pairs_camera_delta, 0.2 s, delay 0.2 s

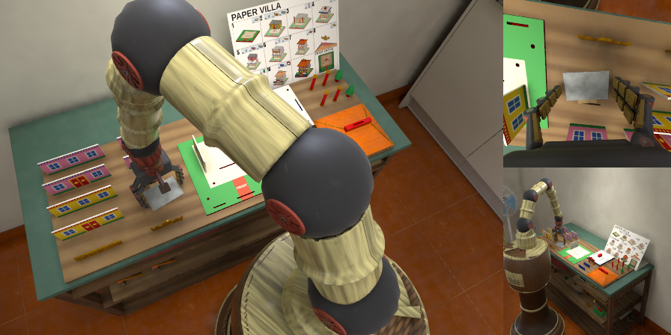R -267 69 1005, -6 47 88, -82 48 -32, 107. Base. Camera 984, 6 -47 -88

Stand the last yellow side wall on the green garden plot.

position x=+1 y=+2 z=+2 rotation rx=+0.0 ry=-0.2 rz=+0.1 grip=+17 | base forward=+0 left=+0 turn_left=+0.0
